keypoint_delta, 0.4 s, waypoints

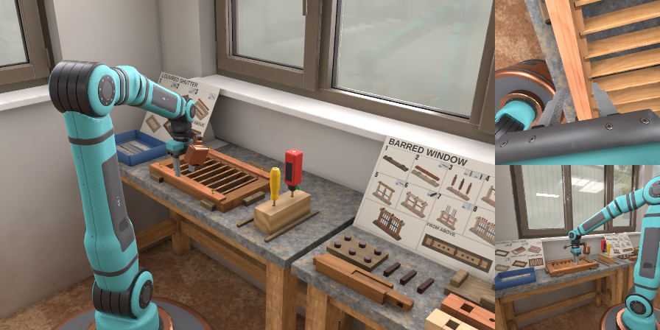R -226 715 1533, 0 100 0, 70 0 71, 50. Camera 797, 0 41 91, 100 1 0

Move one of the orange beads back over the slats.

R501515499498501500500501498
